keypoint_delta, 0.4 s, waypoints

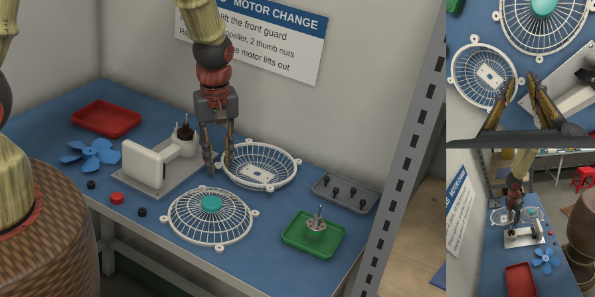R 55 719 1063, 13 99 2, -97 13 -20, 32. Base. Camera 1565, 5 54 84, 100 -9 0

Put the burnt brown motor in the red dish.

R498479502500500501500500499 B500500500
